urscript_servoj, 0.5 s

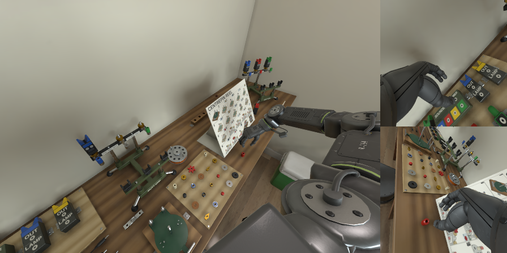R joints 64 88 -96 73 143 -61 -103, 373 -524 921, 0 1 -100, 44 90 1, 30, tips 12 18 105, 20 61 105, 5 61 106, -8 34 56, -18 33 50. L joints 109 94 -116 122 60 -57 46, 444 408 1042, -1 0 -100, -99 -15 1, 44, tips 12 -11 105, 20 -67 105, 6 -68 105, -8 -34 55, -18 -33 50. Torso joints 801. Base. Head -30 43. Camera 124 -43 1476, 63 -37 -68, -51 -86 0
servoj([1.1232, 1.5295, -1.6726, 1.2691, 2.4909, -1.0728, -1.8022]) # right
rq_move(159) # right
set_thumb([0.012, 0.018, 0.105]) # right
set_index([0.020, 0.061, 0.105]) # right
set_middle([0.005, 0.061, 0.106]) # right
set_ring([-0.008, 0.034, 0.056]) # right
set_little([-0.018, 0.033, 0.050]) # right
servoj([1.8979, 1.6419, -2.0217, 2.1272, 1.0412, -0.9935, 0.7964]) # left
rq_move(115) # left
set_thumb([0.012, -0.011, 0.105]) # left
set_index([0.020, -0.067, 0.105]) # left
set_middle([0.006, -0.068, 0.105]) # left
set_ring([-0.008, -0.034, 0.055]) # left
set_little([-0.018, -0.033, 0.050]) # left
set_torso([0.801])
set_base([0.000, 0.000, 0.0000])
set_head([-0.5307, 0.7517])

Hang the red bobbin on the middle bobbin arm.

servoj([1.1423, 1.4174, -1.8798, 1.1388, 2.6653, -0.9928, -1.9773]) # right
set_thumb([0.013, 0.018, 0.105]) # right
set_middle([0.005, 0.060, 0.106]) # right
set_ring([-0.009, 0.034, 0.055]) # right
set_little([-0.017, 0.032, 0.051]) # right
servoj([1.8976, 1.6432, -2.0221, 2.1285, 1.0399, -0.9933, 0.7969]) # left
set_base([0.000, 0.000, -0.0001])
set_head([-0.5296, 0.7517])
